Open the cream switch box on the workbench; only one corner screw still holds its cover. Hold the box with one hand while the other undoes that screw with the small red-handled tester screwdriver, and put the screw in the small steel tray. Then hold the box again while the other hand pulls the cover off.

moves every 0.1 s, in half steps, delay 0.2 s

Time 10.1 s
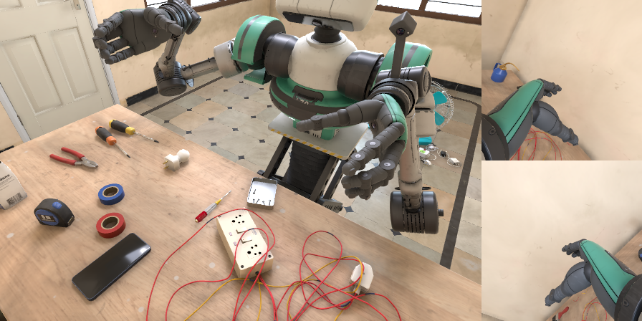C538 R461530371534496406406501466096t515488623i521606624m504606625r487607622l472604602e444595477 L529550324406520472473509596096t515512623i521394624m504394625r487393622l472396602e602622359

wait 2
R504500499500498500500
R507500496500494498500
R511500496501492496500
R517500495501488494500
R523500493501484494500e498496500
R527500493500480492500e498496502
R531496494498478490500e498496500
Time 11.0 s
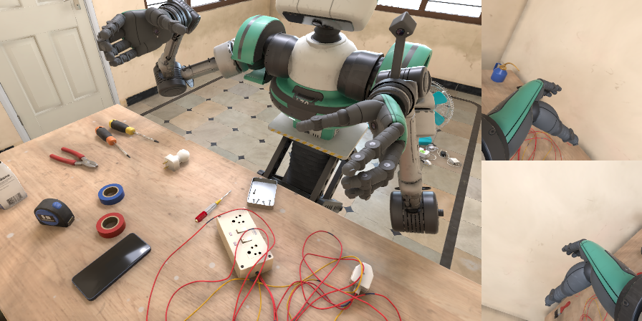C538 R464530370541495409409504459096t515488623i521606624m504606625r487607622l472604602e444595476 L529551323406520472473509596096t515512623i521394624m504394625r487393622l472396602e602622359

R534494495498474488500e500498498
R536492495499472484500e500498498
R540488498497470482500e500496498
R543484502496468480500e500496498
R542480504495466476500e498496498
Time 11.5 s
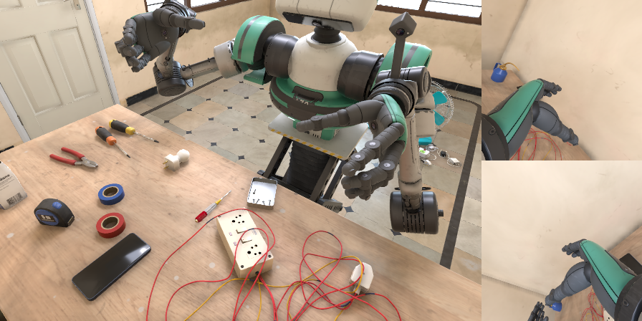C538 R472529369557489418419512442096t515488623i521606624m504606625r487607622l472604602e444594476 L528551323406520472473509596096t515512623i521394624m504394625r487393622l472396602e602622359

R540470508493464473500e497496496
R535466511490464469500e499498496
R530456517489464465500e499496496
R522450520488464462500e499494496
R512444522487464456500e499496496
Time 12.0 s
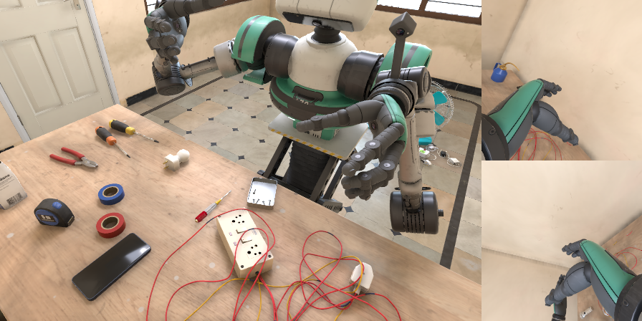C538 R483522371574470440445523420096t515488623i521606624m504606625r487607622l472604602e444593475 L529551323406520472473509596096t515512623i521394624m504394625r487393622l472396602e602622359

R498438523486466452500e499496494
R484434523486468448500e499494494
R470434522487470443500e499496494
R453434519488474439500e499496494
R436438515491476434500e499494494
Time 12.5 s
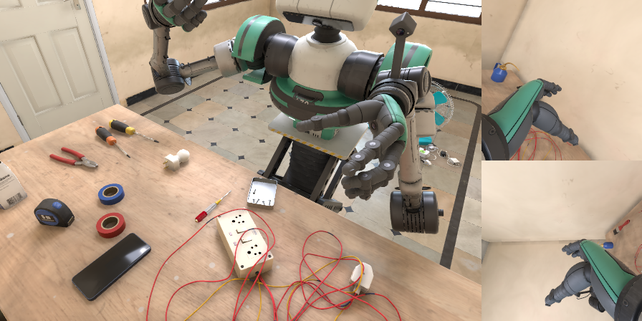C538 R485505378569434469483527405096t515488623i521606624m504606625r487607622l472604602e443591474 L529551323406520472473509596096t515512623i521394624m504394625r487393622l472396602e602622359

R420446508493480432500e499494494
R406456500496484429500e499494494
R395470492500486427500
R387486484503488424500e499494494
R383504474509490423500e499494494
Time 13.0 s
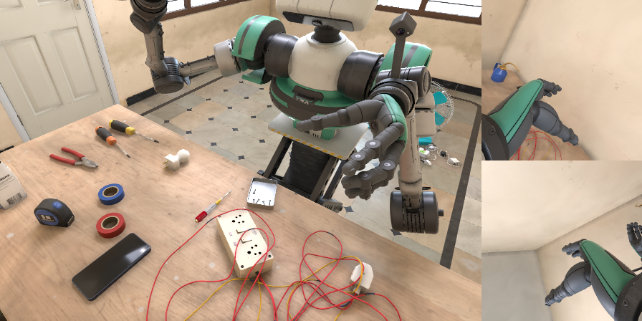C538 R462488381518403486518517403096t515488623i521606624m504606625r487607622l472604602e443589472 L529551324406520472473509596096t515512623i521394624m504394625r487393622l472396602e602622359

R383526464515492422500e499492494
R390544458519492423500e499492494
R399562453526492424500e499492494
R411580450530490425500e499492494
R429596449534488426500e499490494
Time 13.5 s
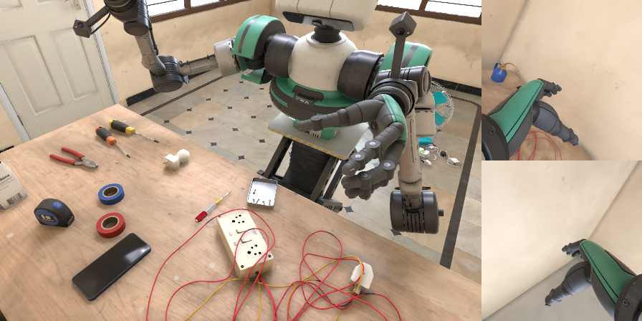C538 R432493374459412478533508406096t515488623i521606624m504606625r487607622l472604602e443588470 L529550324406520472473509596096t515512623i521394624m504394625r487393622l472396602e602622359

R450606451539486429500e499490494
R469614455542484433500e499490494
R486622458545482436500e499492494
R499632462548478435500e498492492
R508642470553476437500e500494488
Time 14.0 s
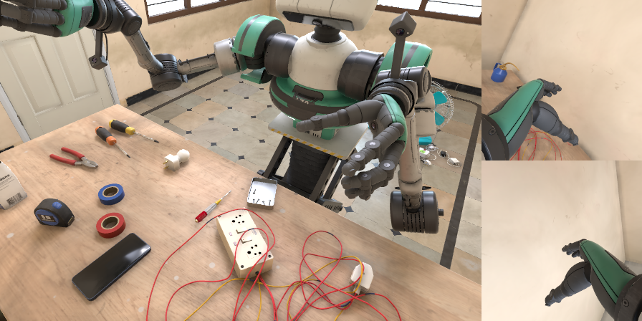C538 R413520360421464451549510414096t515488623i521606624m504606625r487607622l472604602e443586469 L529551323406520472473509596096t515512623i521394624m504394625r487393622l472396602e602622359

R516648478553474437500e501498485
R526646489553472437500e503500483
R536638499551470437500e503500483
R549622509547466440500e504500481
R555602520542464443500e504500481
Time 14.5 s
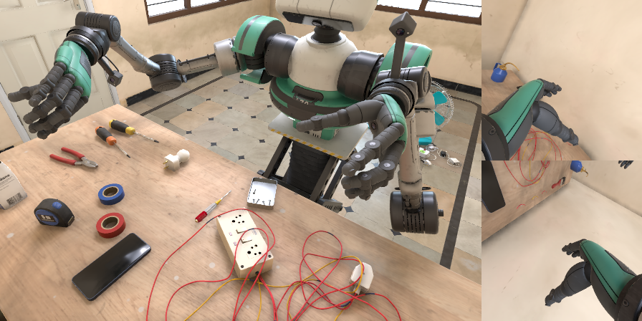C538 R418564353438542434575510435096t515488623i521606624m504606625r487607622l472604602e443585465 L528551323406520472473509596096t515512623i521394624m504394625r487393622l472396602e602622359

R558580527536462444500e505500483
R560560533530462447500e503500483
R556540536523462449500e503500483
R550524537517462452500e503502485
R542510539512464455500e503500485
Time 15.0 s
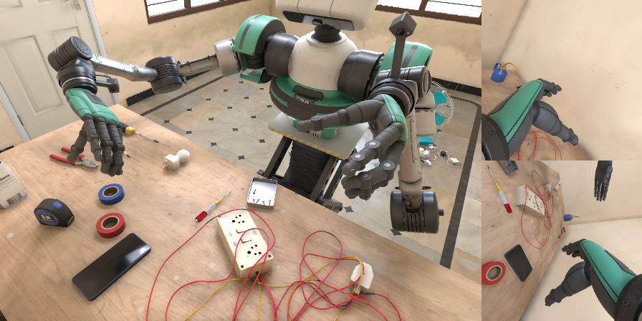C538 R433587358486579441591488461096t515488623i521606624m504606625r487607622l472604602e444586462 L529551324406520472473509596096t515512623i521394624m504394625r487393622l472396602e602622359

R536500538508466458500e503500485
R529490535504468460500e505498485
R521488535501472463500e504502487
R514484532497476466500e504502489
R510484529494478471500e504502491
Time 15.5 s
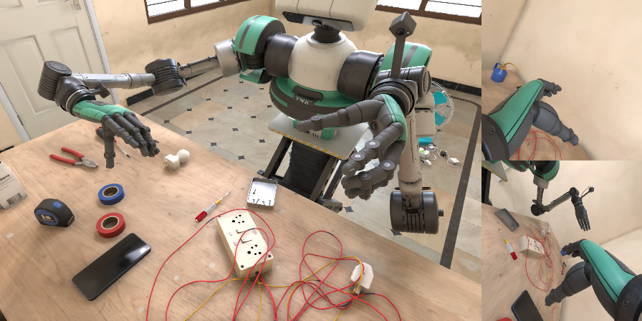C538 R446589368536580452588454488096t515488623i521606624m504606625r487607622l472604602e445586459 L528551324406520472473509596096t515512623i521394624m504394625r487393622l472396602e602622359

R505482527493480473500e502500491
R503484526493482477500e502500491
R500486520494486481500e502500491
R497488517495488483500e503500493
R499490515495490487500e501500496
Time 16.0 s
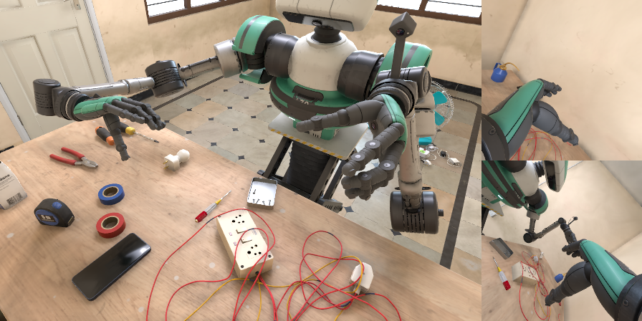C538 R449584376564564458573432508096t515488623i521606624m504606625r487607622l472604602e445587457 L529551324406520472473509596096t515512623i521394624m504394625r487393622l472396602e602622359

R498492513496492491500e502500498
R500494508496496493500e502500498
R499496504
R500498502
R500500502500500500500
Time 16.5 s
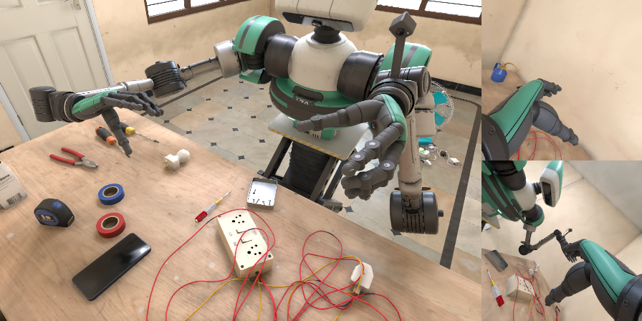C538 R449582380574555460564425516096t515488623i521606624m504606625r487607622l472604602e446587456 L528551323406520472473509596096t515512623i521394624m504394625r487393622l472396602e602622359

R500500500
hold
hold
Li499500500m500507500r500502500
Li497500500m500533494r500520501l501508504
Li495500500m501555473r501551487l503537506
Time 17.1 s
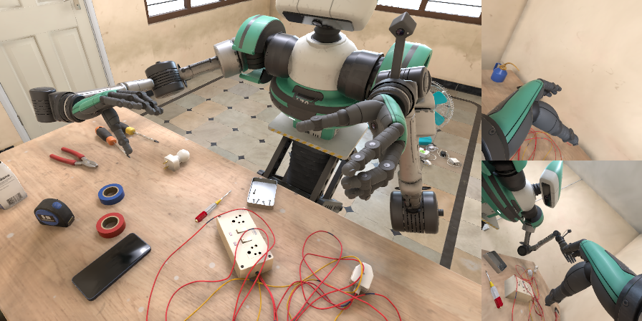C538 R449581380574554460564425517096t515488623i521606624m504606625r487607622l472604602e446587456 L528551323406520472473509596096t515512623i521394624m504394625r487393622l472396602e602622359

Lm502549457r502561457l507560486
Li497500500m502525462r502539448l506551460
Lm501507480r502513465l507523456
Lm500502493r501501488l501504475
Lm500500495r500500498
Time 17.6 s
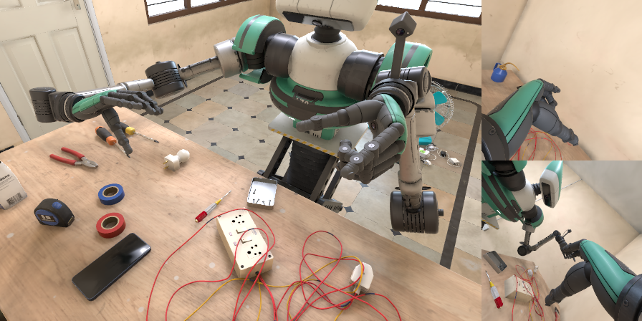C538 R449581380574554460564425517096t515488623i521606624m504606625r487607622l472604602e446587456 L529551323406520472473509596071t515512623i515395624m506456581r490460575l480461578e602622359

Lm500500496r500500498
Rr500499500 Lr500500498l500500498
Ri501500500m501500500r500480501l501492504 Lr500500498
Ri502500500r501448487l503463506 Lr500500498l500500498
Ri502500500m502500500r502439457l507439486
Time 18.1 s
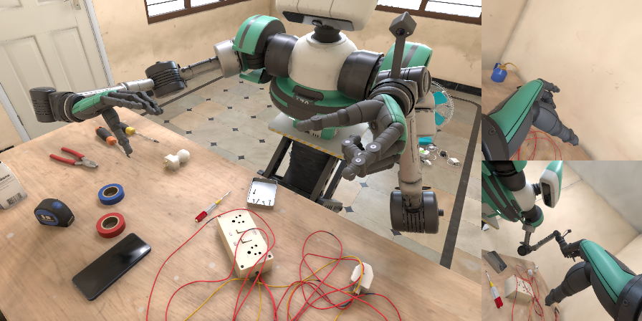C538 R449581380574554460564425516096t515488623i521606624m504606625r487606622l472604602e446587456 L529551323406520472473509596071t515512623i515395624m506456574r490460568l479462562e602622359

Rr502461448l506449460
Rr502488463l504476457 Ll500499499
Rr501499489
Rr500500498 Lr500499500
Rt500502501i500494501m500497500r500500497l500501495 Lt500497501i500507502
